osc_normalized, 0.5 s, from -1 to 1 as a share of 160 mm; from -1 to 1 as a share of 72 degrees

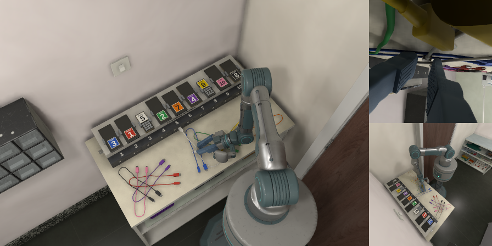R 450 20 824, 36 80 -47, -86 49 17, 20. Base. Camera -120 429 2403, 42 -24 -88, -55 -84 -3

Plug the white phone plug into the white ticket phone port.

[0.096, 0.224, 0.000, 0.000, 0.000, 0.000, 0.56, 0.000, 0.000, 0.000]
